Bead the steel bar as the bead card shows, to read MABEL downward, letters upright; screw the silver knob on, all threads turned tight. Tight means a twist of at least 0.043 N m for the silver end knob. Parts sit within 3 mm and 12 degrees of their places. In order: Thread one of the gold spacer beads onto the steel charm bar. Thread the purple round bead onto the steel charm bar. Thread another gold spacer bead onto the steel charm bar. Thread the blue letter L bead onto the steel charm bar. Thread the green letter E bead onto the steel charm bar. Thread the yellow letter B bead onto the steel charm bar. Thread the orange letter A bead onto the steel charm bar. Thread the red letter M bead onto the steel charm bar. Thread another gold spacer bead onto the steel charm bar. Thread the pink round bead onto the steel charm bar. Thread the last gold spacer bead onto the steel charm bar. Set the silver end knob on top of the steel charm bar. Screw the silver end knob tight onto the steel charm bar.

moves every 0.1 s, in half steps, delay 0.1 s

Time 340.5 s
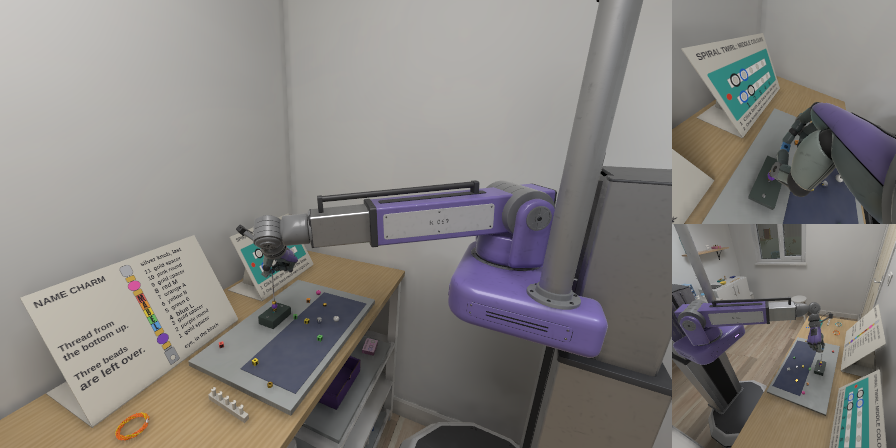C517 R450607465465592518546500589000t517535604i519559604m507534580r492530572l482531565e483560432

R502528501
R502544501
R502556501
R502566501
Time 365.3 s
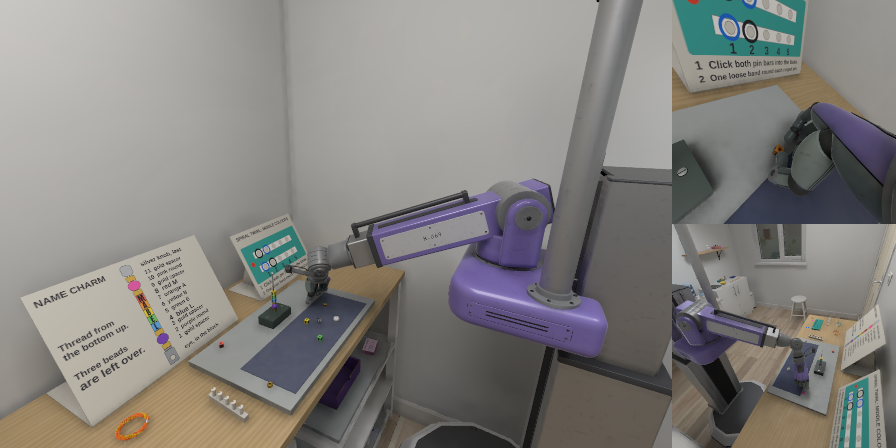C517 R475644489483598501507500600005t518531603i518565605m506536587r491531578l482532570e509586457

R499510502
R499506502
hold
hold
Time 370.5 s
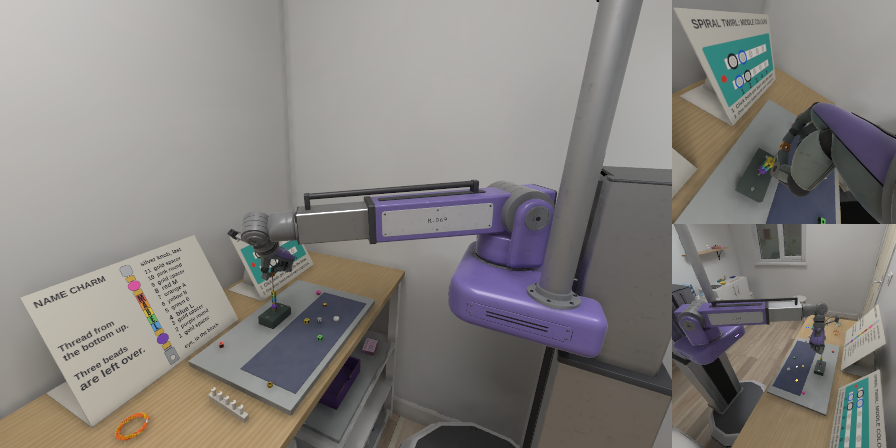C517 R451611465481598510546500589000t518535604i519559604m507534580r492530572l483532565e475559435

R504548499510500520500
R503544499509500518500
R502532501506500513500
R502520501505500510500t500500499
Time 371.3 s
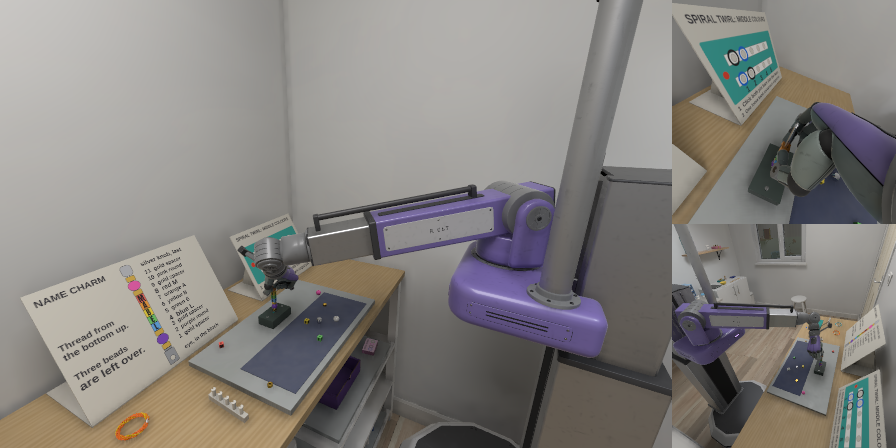C517 R450622465466593517546500589000t517534604i519558604m507534580r492530572l483532565e482572432

Rt500498500i499502501r500501500
Rt500497500i499503501
Rt500494500i499507501m500501502r500500502l500500502
Rt500495501i499507500m500501503r499501503l500500504
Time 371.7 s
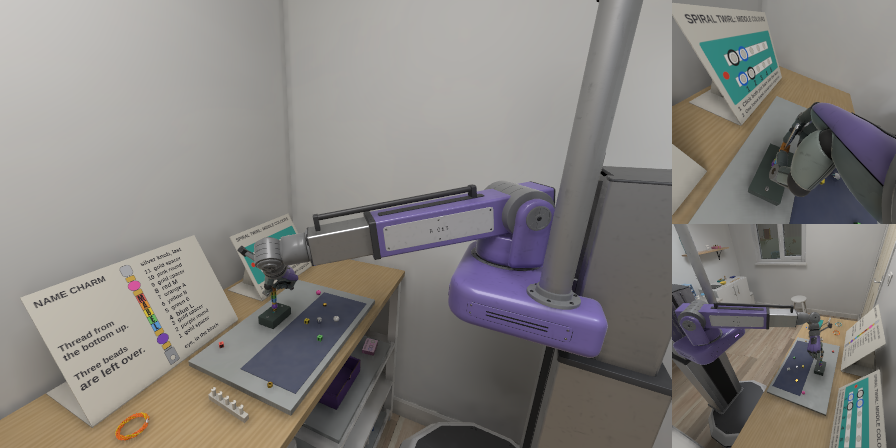C517 R450622465467593517546500589001t518532604i518561605m507534580r492530573l483532565e482572432

Rt500497500l500500504
Rm500501503r499501503l500501504
Rm500501503
Rl500501502
Rm500501502
hold
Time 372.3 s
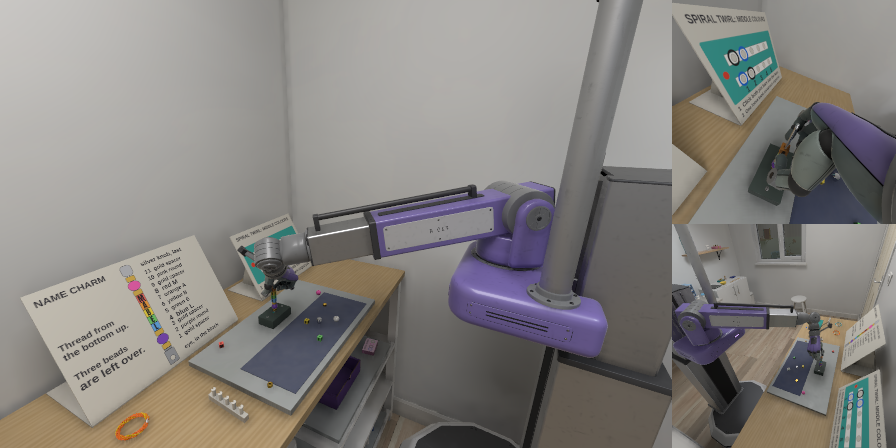C517 R450622465467593517546500589009t518528604i518568605m507536586r491531578l482532570e482572432

hold
R511492493m499500501
R522484484
R531480464500494500500
R530484445500488500500
R512498422501472503500
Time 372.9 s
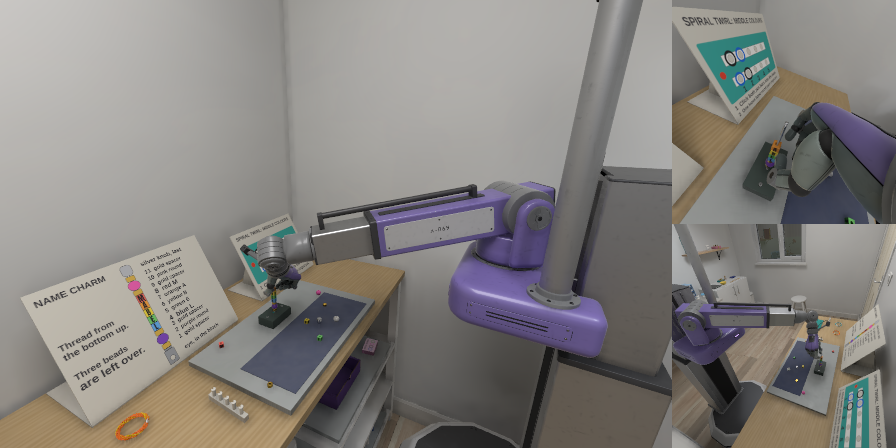C517 R453620463466593517546500589009t518528604i518568605m506537587r491531578l482532570e486570430

R487514409501458503500
R455530415501444504500
R431538432500438506500t500502500i500498500
R416546450500434506500
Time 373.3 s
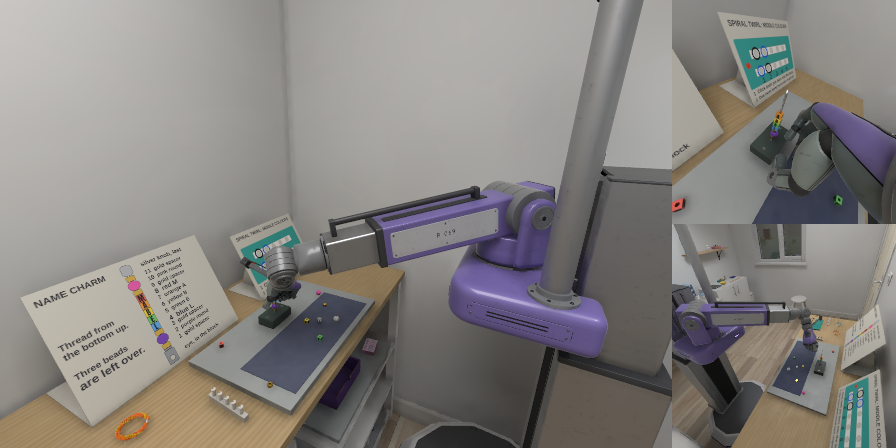C517 R451621446462592509523500597009t518528604i518568605m506536587r491531578l482532570e492572418

R409550462499436508500t500502499i500498499m501499497r500499497l501500499
R414552474497442508500t500501500i500499500m501500500r501500500l500500501
R424550482497450508500i500498499m500499499r500500498l501500500
R438544489498458506500i500499500m500501502r500500501l500500502
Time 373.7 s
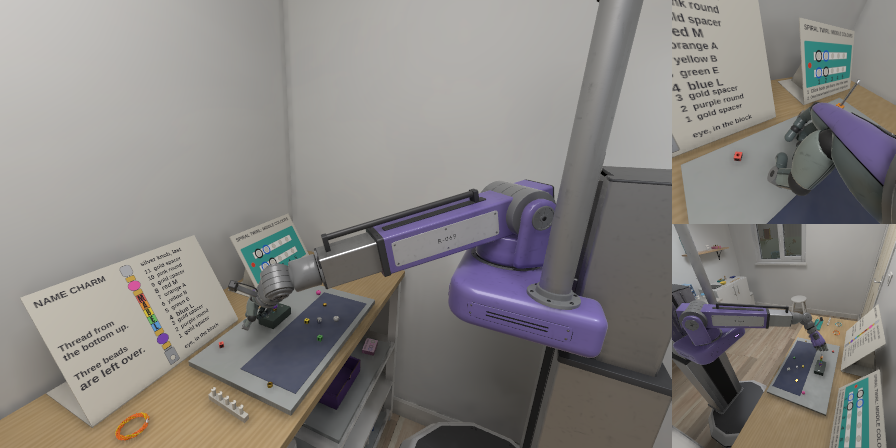C517 R435631437458590493482500598006t518530603i518566605m507536585r491531577l482532569e488581418

R452536492498466506500i500498500m500500501r499500500l501500501
R465528496496474505500i500500501m500501501r500500501l500500501
R478520497497482503500
R489510501i500501500
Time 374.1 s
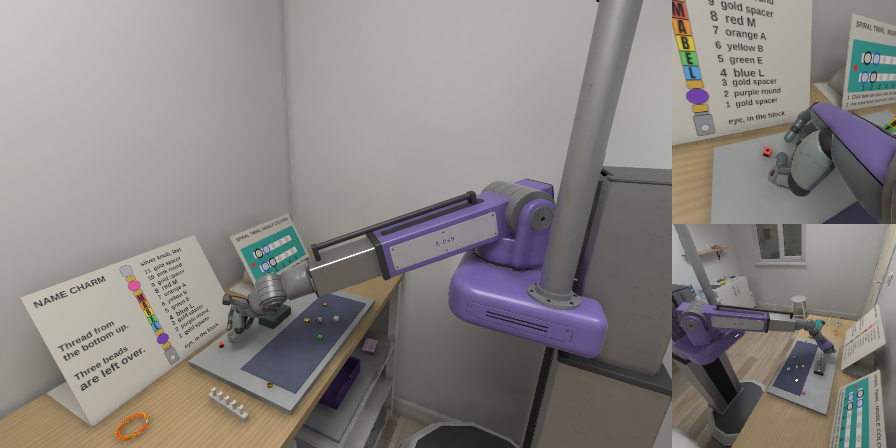C517 R424639434459589482459500591005t518530604i518564605m507536586r491531578l482532570e484588423

hold
hold
hold
R496504501500498500500
R491512497
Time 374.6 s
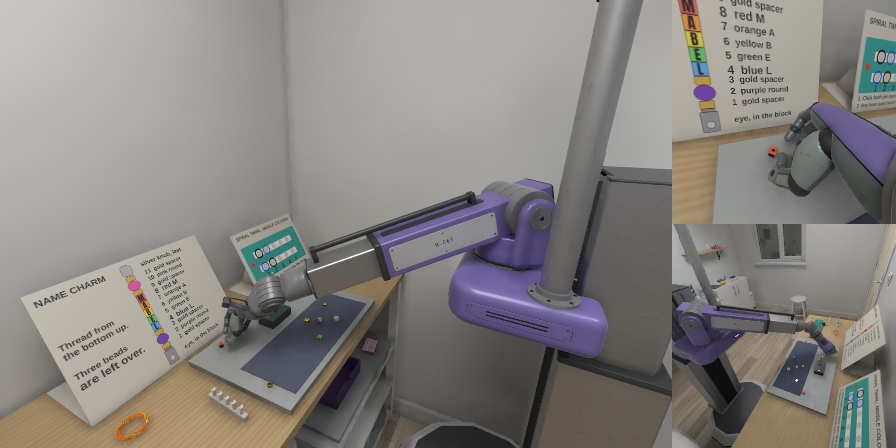C517 R423640434459589479456500590006t518530604i518565605m507537587r491531578l482532570e483590424

R485518495500498500500
R486520493499498502500
R489518496
R492516497500498500500
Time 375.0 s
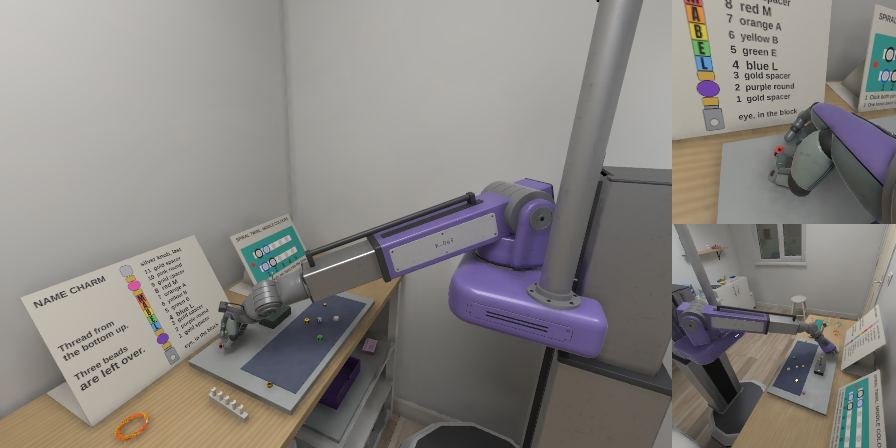C517 R420643433459589479455500589006t518530604i518565605m507537587r491531578l482532570e480593423

R498510499
R500506500
hold
hold
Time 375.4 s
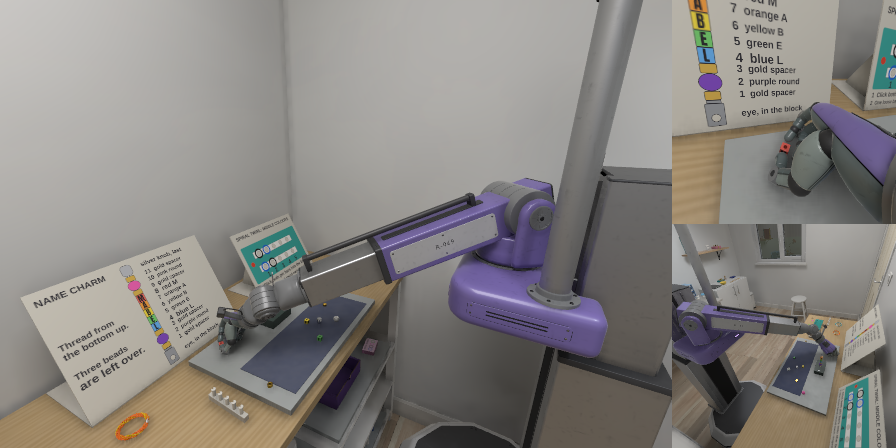C517 R419646432459589479454500589006t518530604i518565605m507537587r491531578l482532570e479595423

Rt500502500i500498500
Rt500505500i501495499
hold
Ri501495499
Rt500502500i500496499
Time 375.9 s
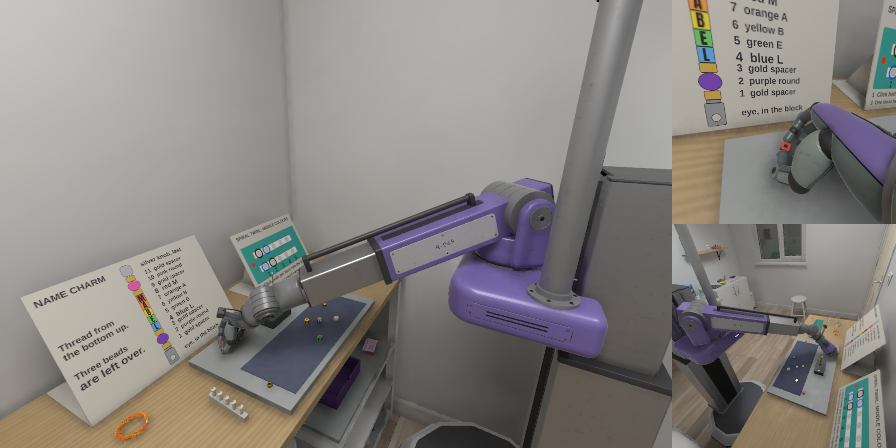C517 R419646432459589479454500589000t518534604i519561604m507537587r491531578l482532570e479595423

Rt500501500i500498500
Rt500499499i500499499m500499499r500500498l501500499
Rm500498496r500499496l501500497
Rt500501499i500497499
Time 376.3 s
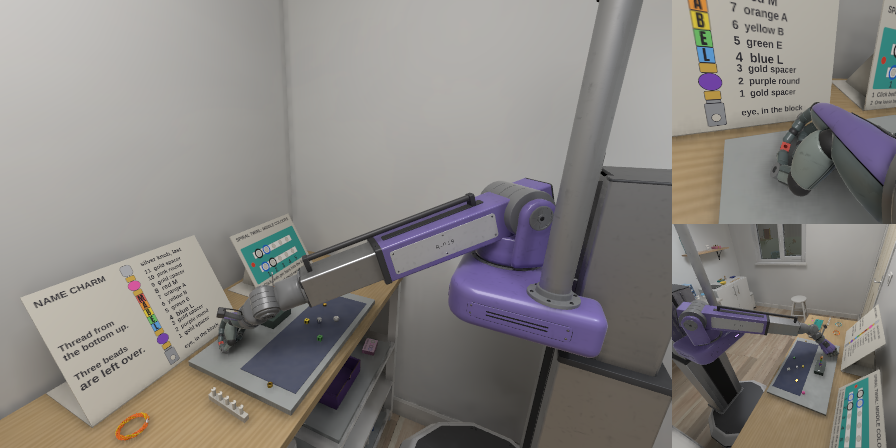C517 R419646432459589479454500589000t517534604i519559604m507536586r491531578l482532570e479595423

Rm500498496r500499496l501500497
Rm500499497r500499496
Rt500502499l501500498
Rm500500498
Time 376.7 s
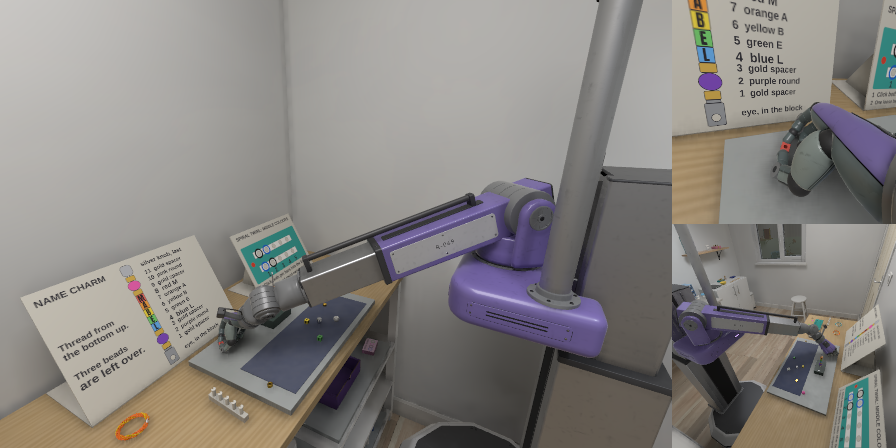C517 R419646432459589479454500589000t517535604i519559604m507534581r492530573l482532566e479595423

Rt500501499r500500498
R502492501
R504480501
R507462505500506500500
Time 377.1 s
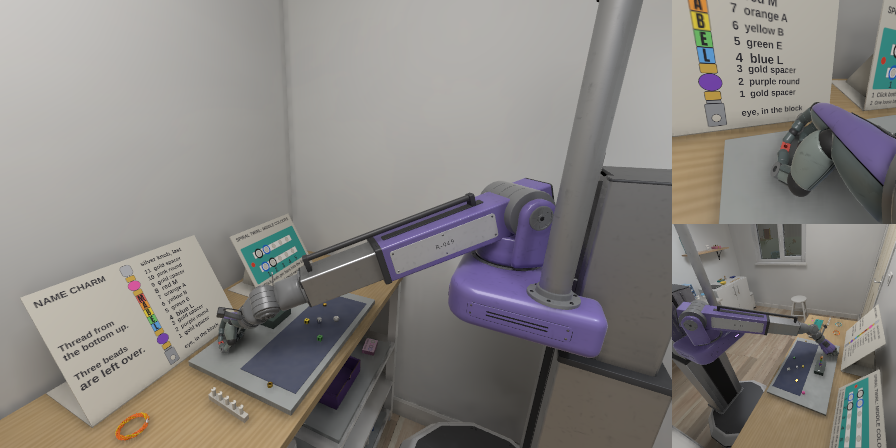C517 R419646432459589479454500589000t517535604i519559604m507534580r492530572l482532565e479595423

R513446511499514502500
R524430517499524502500
R538416526500536500500
R548408532500548500500
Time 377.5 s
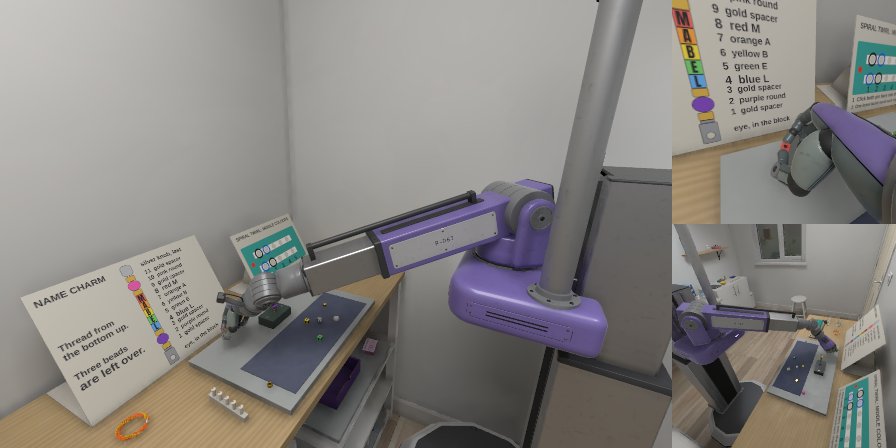C517 R422635435457588483464500593000t517535604i519559604m507534580r492530572l482532565e481587422

R555402536500556500500
R560404540500560500500
R563406545501562498500
R563412551503562499500
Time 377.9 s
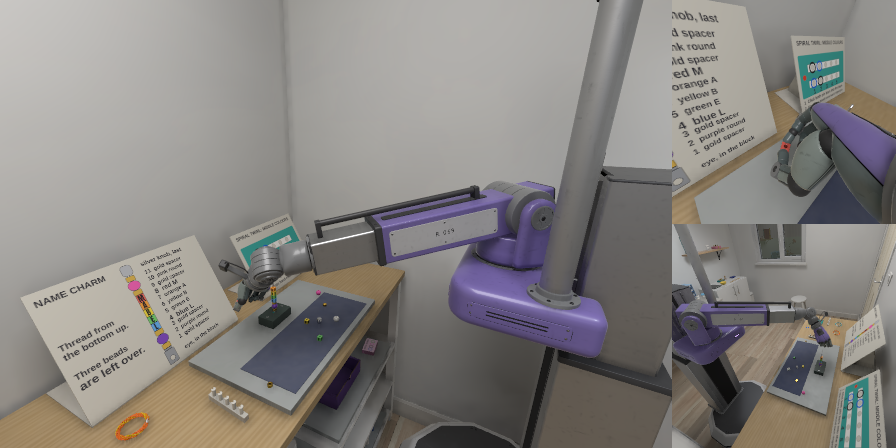C517 R433617442453588499499501600000t517535604i519559604m507534580r492530572l482532565e484572420

R563422558503560499500
R559440561501552498500
R557458562500542500500
R550478557500528500500
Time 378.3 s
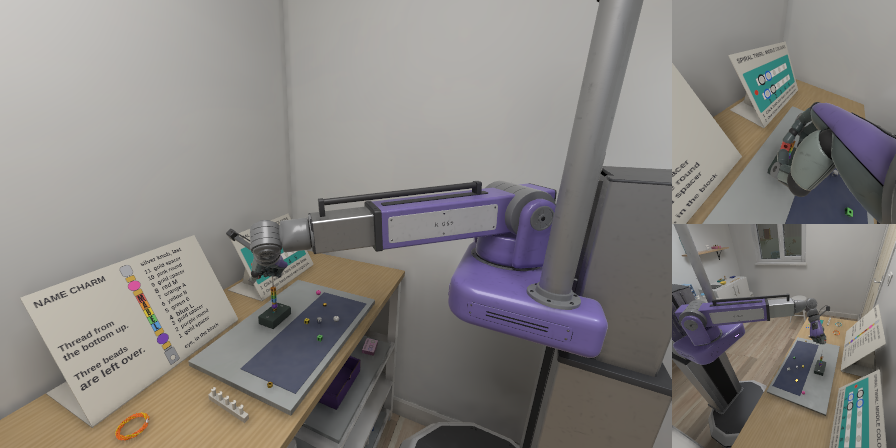C517 R444603453456589516535501594000t517535604i519559604m507534580r492530572l482532565e484560421

R544496551501518498500
R534506537501510498500
R525508526
R516506516
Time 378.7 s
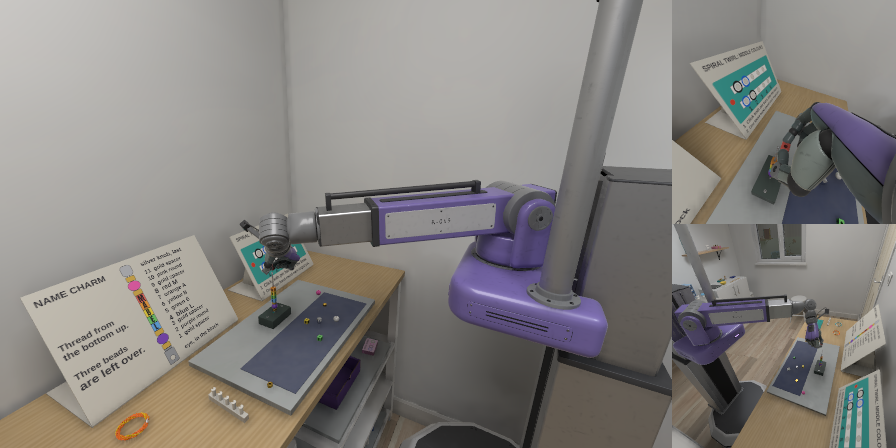C517 R452603462459589520545501589000t517535604i519559604m507534580r492530572l482532565e488558428

hold
hold
hold
R496502505500504500500
R489504507500506500500
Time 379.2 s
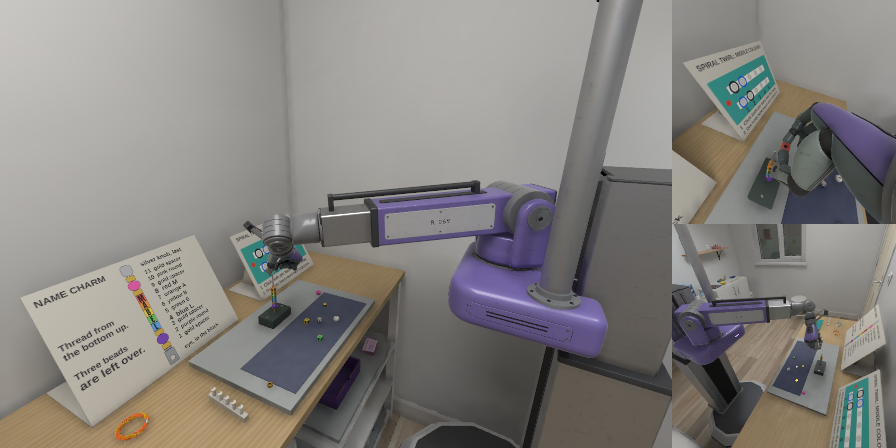C517 R453603463459589521545500589000t517535604i519559604m507534580r492530572l482532565e489559429

R486506510500506500500
R489504509500504500500
R494506506i501497498
R497506503500502500500
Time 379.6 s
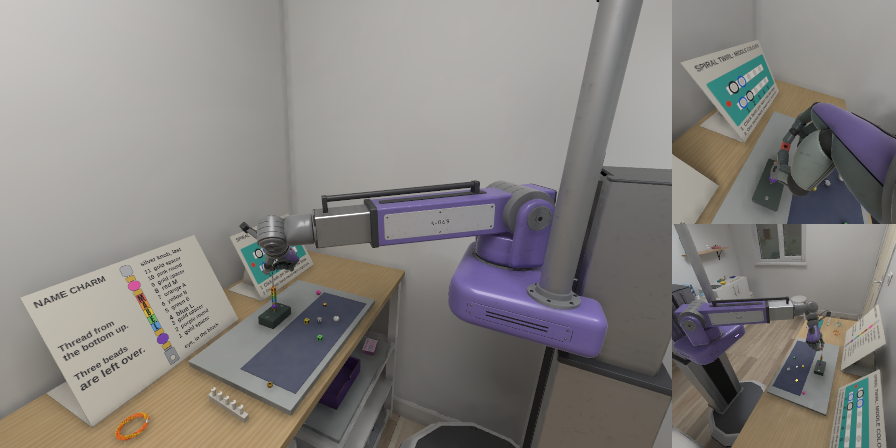C517 R451605465460589522549500587000t517535604i519559604m507534580r492530572l482532565e485560430

R499508502
R502506501
R504508501
R504512501
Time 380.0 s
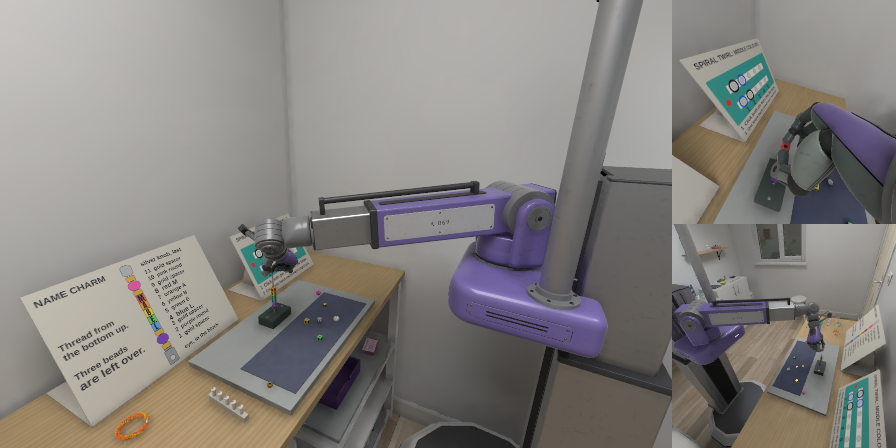C517 R450606465460589523549500587000t517535604i519558604m507534580r492530572l482532565e484561430

R502520501
R502530501
R502540501
R502544501
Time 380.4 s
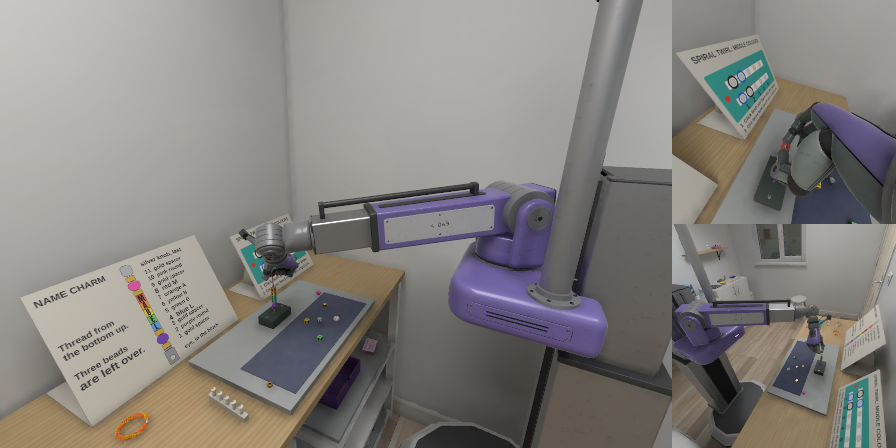C517 R450610465460589523549500587000t517535604i519558604m507534580r492530572l482532565e484564430

R502540501
R502526501t501500500i500498499
R504514501t501500500i500499500
Rt500499500i500501500r500500501
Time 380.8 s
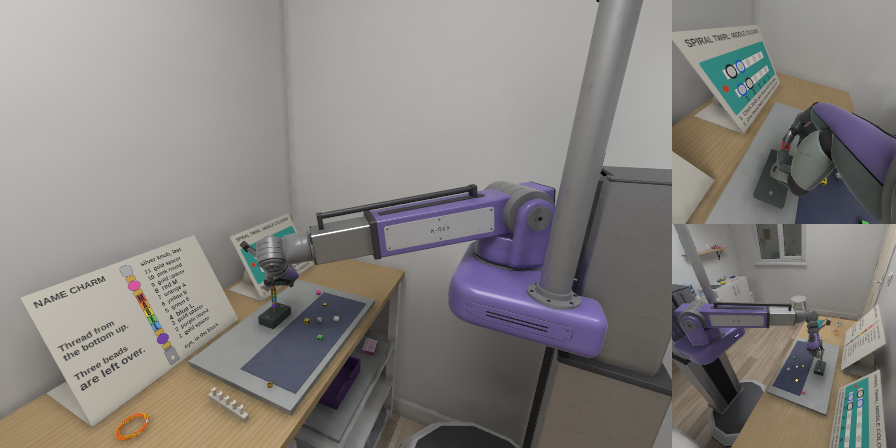C517 R450617465460589523549500587000t518535604i519558604m507534580r492530572l482532565e484571430

R501498503r500500501
Rt499499500i500501500r500500499
Rt500499500i500501500r500500499
R502498501t500496501i500503500
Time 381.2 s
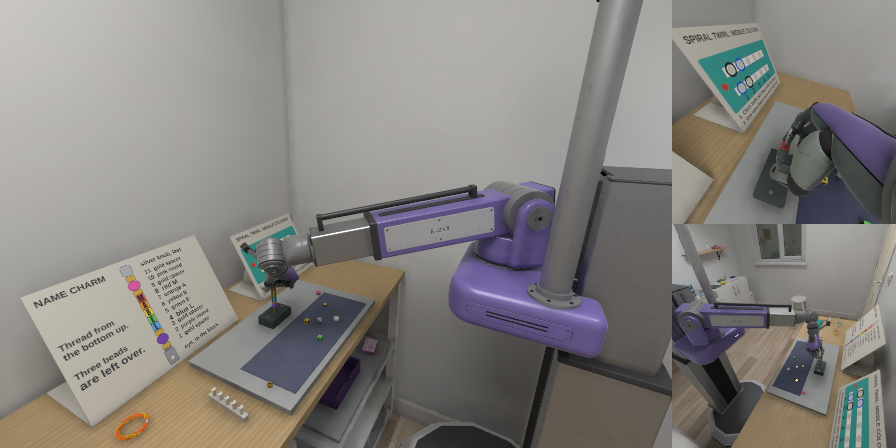C517 R450619465460589523549500587000t518534604i519560604m507534580r492530573l482532565e484571430

Rt500493500i499507501m500501502r500500501l500500502
Rt500494500m500501504r500501503
Rt500498500m500501505l500501502
Ri499502500m500501504r499501503l500501502
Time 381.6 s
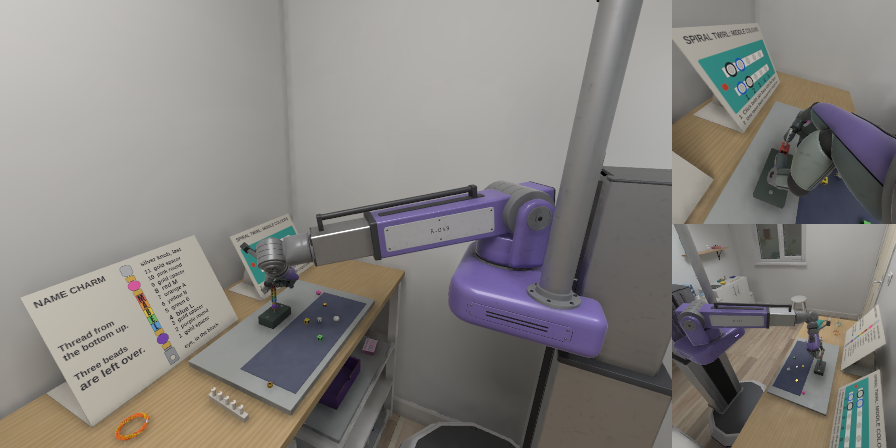C517 R450619465460589523549500587007t518528604i518566605m507535582r492530574l482531566e484571430

Rt500501500m500501503l500501502
Rr499500502l500500502
Rr500500501l500500502
Rr500500501
Rl500500502
R509498499
R521496495
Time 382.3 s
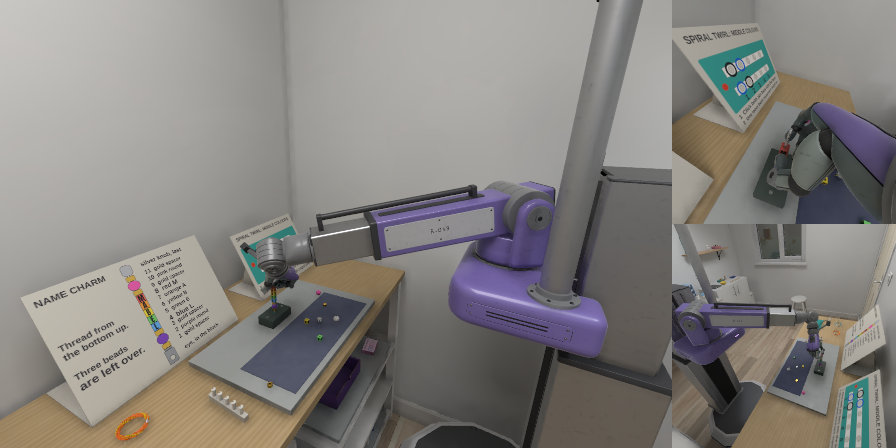C517 R450619465460589523549500587009t518528604i518568605m507536586r491531578l482532569e484571430

R540502495
R555514500499500497500
R572532512496500492500
R584546527492500487500
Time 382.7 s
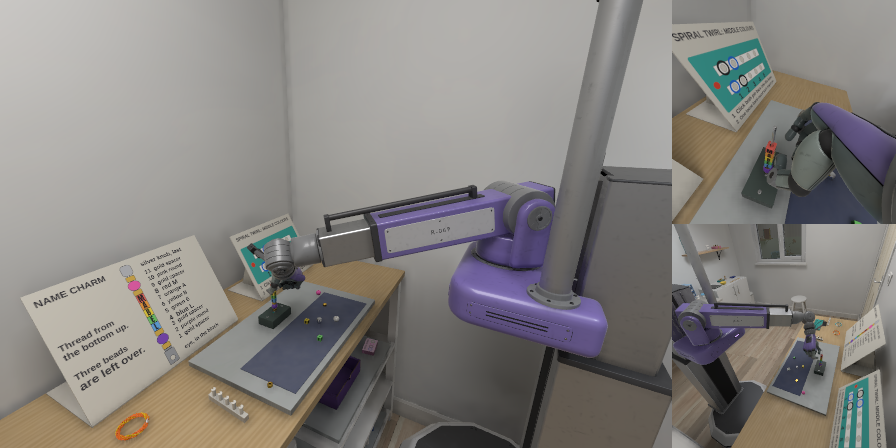C517 R456620464460589523549500587009t518528604i518568605m507536586r491531578l482532570e490572430

R589552541488500479500
R589552554485502471500
R583548558481502468500
R575542558480500466500t500502499i500498499m500499498r500499497l501500499
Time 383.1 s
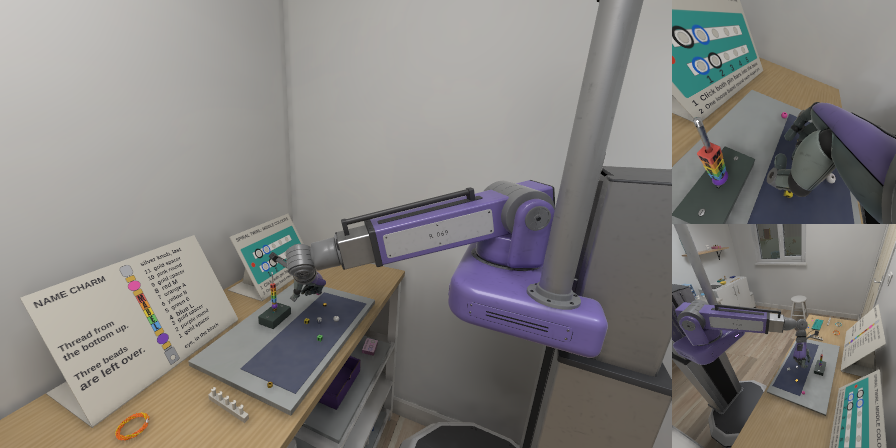C517 R473629471471594516549500587009t518528604i518568605m507536586r491531578l482532570e501577438

R564532548481500468500t500501500i500499500m499500501r500500499l500500501
R550526539485500469500i500499500m499500500
R537524528488500475500t500502500i500499500m500500498r500500497l501500499
R523522519491500484500m500499496r500499496l501500497
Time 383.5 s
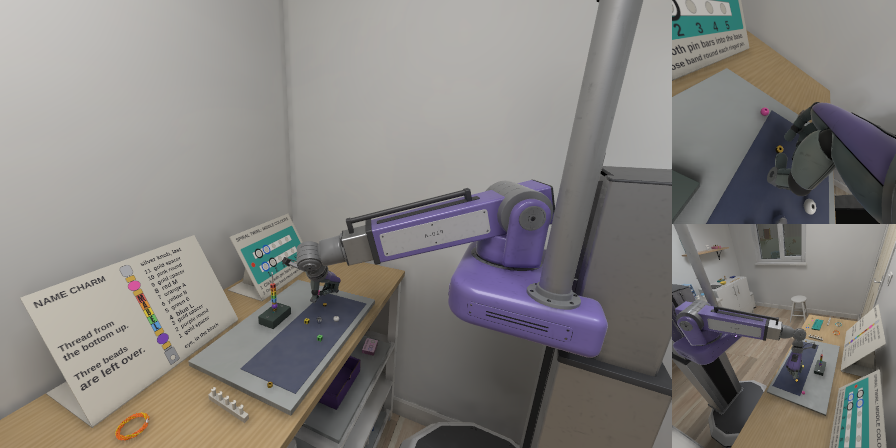C517 R485636479489599505549500587007t518529604i518567605m506536586r491531578l482532570e504580450

R514516509494502492500t500500499m500501501r500500501l501501501
Rt500501499i500498499m500500501r500500499l501500500
R502500501501500498500t500499500i500499500m500501503r500501502l500501502
Rl500500502
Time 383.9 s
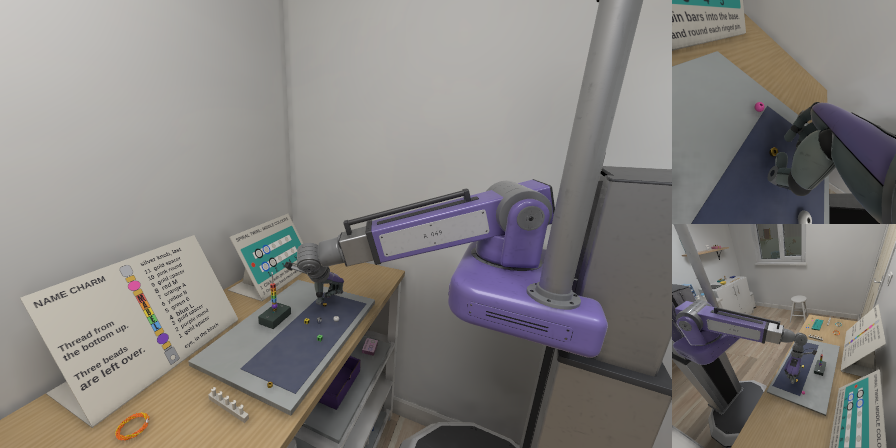C517 R489640482500600500550500587005t518530603i518566605m506536585r491531577l482532569e503583453

Ri500500501r500500501
hold
R501504503
R501512503
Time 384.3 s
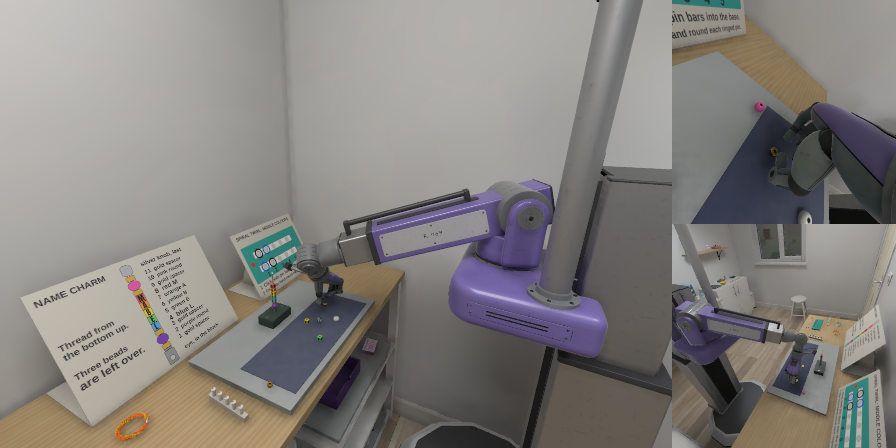C517 R489640482500600500549500587006t518530604i518565605m506536586r491532579l482532571e503583453

R501520503
R499522502
R499520502
R500514500
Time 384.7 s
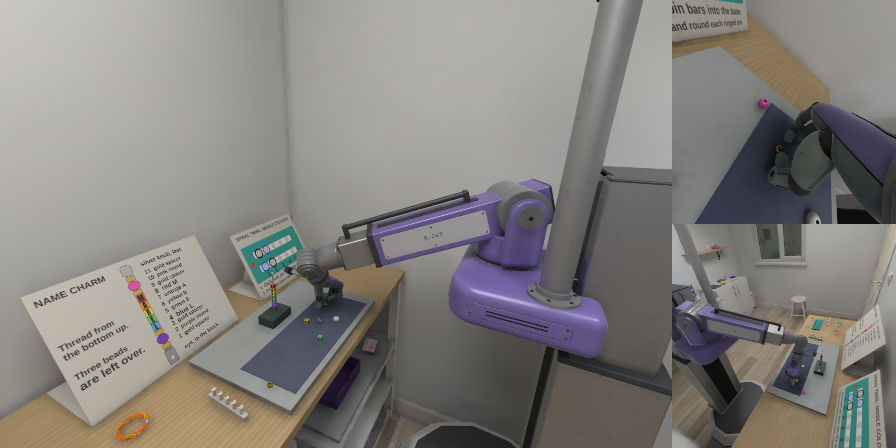C517 R489644482500600500549500587006t518530604i518565605m506536586r491532579l482532571e502586453

R502510501
R502506501
hold
hold
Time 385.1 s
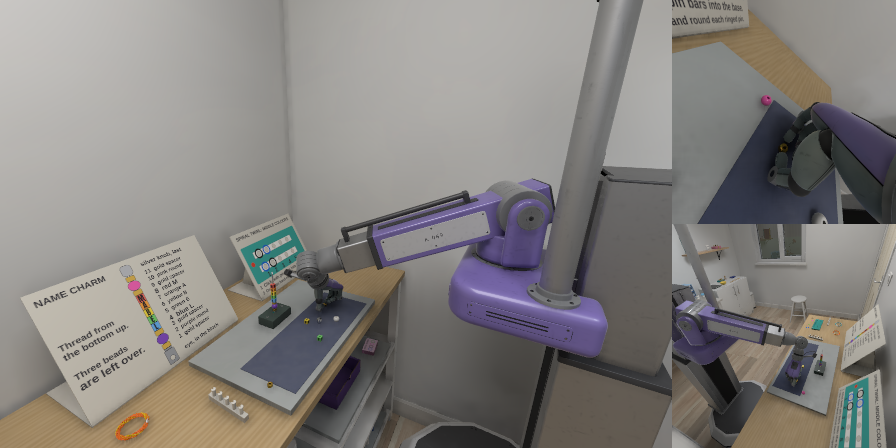C517 R489646482500600501550499587005t518530604i518565605m506536586r491532579l482532571e502588453

Rt500503500i500497499
Rt500505500i501495499
hold
Ri501496499
Rt500502500i500496499
Rt500498500i500499500
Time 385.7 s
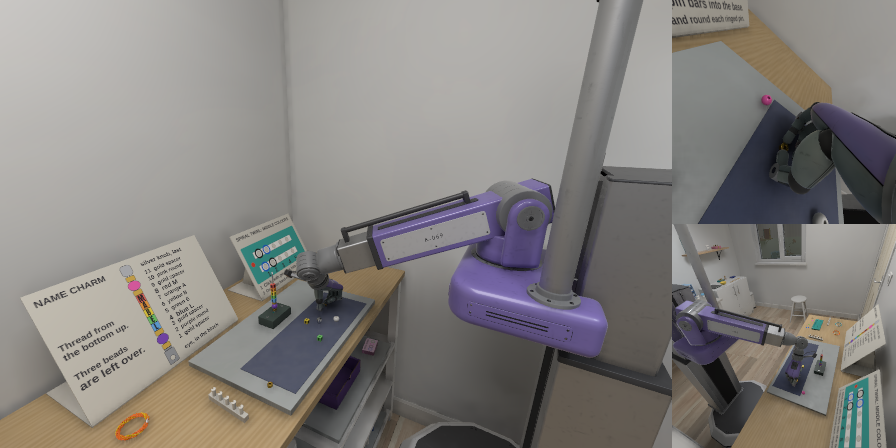C517 R489646482500600500549500587000t518534604i519560604m506536586r491532579l482532571e502588453

Rm500500499r500499498l501500499
Rm500499498r500499497l501500498
Rt500501500i500499500
Rm500499498
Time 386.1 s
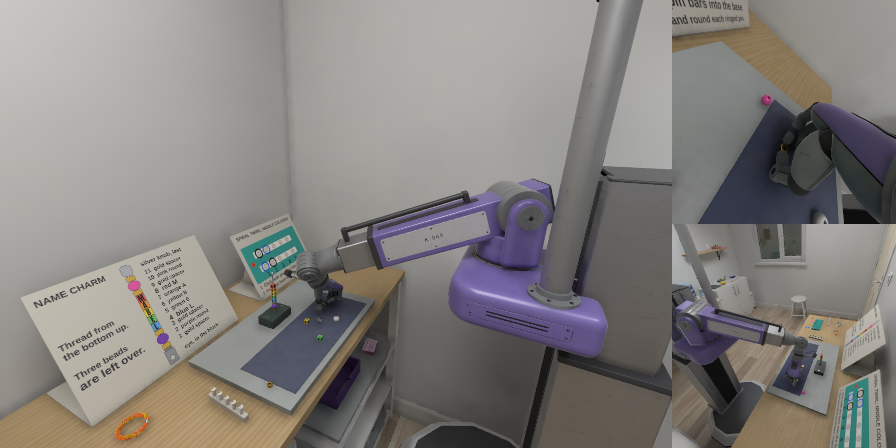C517 R489646482500600500549500587000t518533604i519560604m506536586r491531578l482532569e502588453

Rr500500498
hold
R502490501l501500500
R502476501
R500456500i500498499
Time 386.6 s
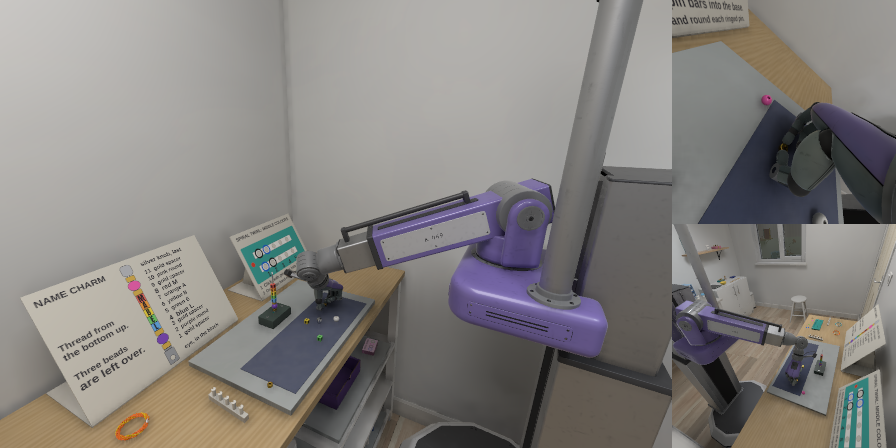C517 R489646482500600500549500587000t518534604i519559604m506535584r491531576l482532568e502587453

R498438499
R494418498
R487402495
R472396488
